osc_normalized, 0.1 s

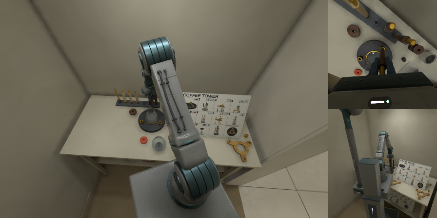R 625 -9 166, 0 0 -100, 27 -96 0, 19. Base. Head -19 52. Camera -5 125 862, 58 -21 -79, -33 -94 0

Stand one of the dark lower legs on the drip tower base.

[0.000, 0.000, -0.014, 0.000, 0.000, 0.000, 1.00, 0.000, 0.000, 0.000, 0.000, 0.000]
